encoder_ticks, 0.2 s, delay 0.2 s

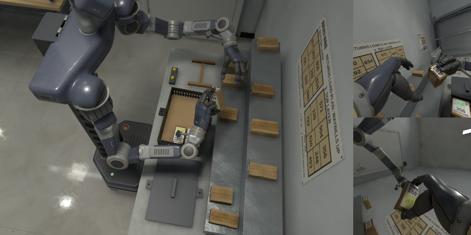R joints 43 21 -50 86 127 -65 -127, 500 -22 334, 59 79 -13, -38 42 82, 91, tips 15 -6 124, 24 100 125, 7 100 126, -10 43 56, -22 42 51. L joints 41 54 -50 83 101 -64 -27, 552 70 371, 0 -70 -72, -59 58 -56, 84, tips 15 3 124, 24 -97 125, 6 -97 126, -10 -40 66, -22 -39 60. Torso joints 653. Base. Camera 448 -649 1312, -8 47 -88, 98 18 0
2534,2286,1485,3028,3492,1306,606,91,15,-6,124,24,100,125,7,100,126,-10,43,56,-22,42,51,2511,2659,1484,2990,3201,1314,1746,84,15,3,124,24,-97,125,6,-97,126,-10,-40,66,-22,-39,60,653,0,0,2048

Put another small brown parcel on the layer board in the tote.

2687,2238,1401,3171,3243,1272,858,76,15,7,127,23,94,127,6,94,126,-10,44,55,-21,42,51,2507,2662,1445,2989,3140,1293,1608,85,15,4,125,24,-97,126,6,-97,126,-10,-40,66,-21,-39,59,653,0,0,2048
